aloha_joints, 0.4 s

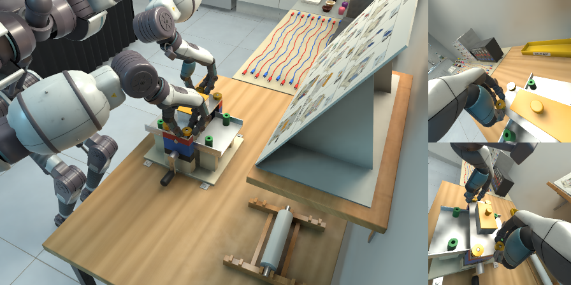R joints 126 51 -77 110 91 -65 5, 728 -100 974, 1 1 -100, 58 82 1, 20, tips 21 40 152, 34 80 154, 8 81 153. L joints 151 32 -105 118 83 -107 136, 666 91 974, 0 0 -100, -57 -82 0, 19, tips 17 -38 152, 35 -80 154, 8 -76 152. Torso joints 285. Base. Camera 1121 -716 1607, -32 65 -68, 89 45 1
[2.637, 0.556, -1.826, 2.061, 1.452, -1.869, 2.369, 0.16, 0.017, -0.038, 0.152, 0.035, -0.080, 0.154, 0.008, -0.076, 0.152, 2.196, 0.888, -1.342, 1.919, 1.589, -1.130, 0.087, 0.17, 0.021, 0.040, 0.152, 0.034, 0.080, 0.154, 0.008, 0.081, 0.153, 0.285, 0.000, 0.000, 0.000]

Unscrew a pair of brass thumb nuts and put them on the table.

[2.637, 0.753, -1.807, 2.203, 1.229, -1.501, 1.686, 0.19, 0.020, -0.037, 0.151, 0.035, -0.081, 0.154, 0.008, -0.080, 0.152, 2.245, 0.853, -1.390, 2.058, 1.181, -1.345, 0.935, 0.19, 0.021, 0.040, 0.151, 0.034, 0.083, 0.154, 0.009, 0.083, 0.154, 0.285, 0.000, 0.000, 0.000]
